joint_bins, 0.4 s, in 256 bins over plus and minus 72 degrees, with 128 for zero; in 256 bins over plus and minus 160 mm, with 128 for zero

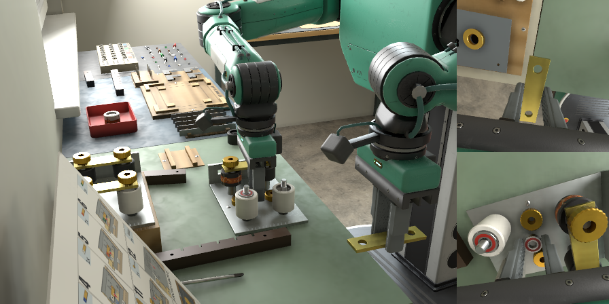R joints 86 -9 -93 72 87 -86 93, 538 198 36, 0 0 -100, -19 -98 0, 25. L joints 115 81 -112 105 94 -91 17, 496 518 123, 0 0 -100, -10 -99 0, 25. Torso joints 489. Base. Camera 879 964 504, -32 -85 -42, -93 37 -3

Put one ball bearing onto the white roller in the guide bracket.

139 126 136 128 136 119 129 0 130 128 127 128 129 127 128 39 124 128 128 128
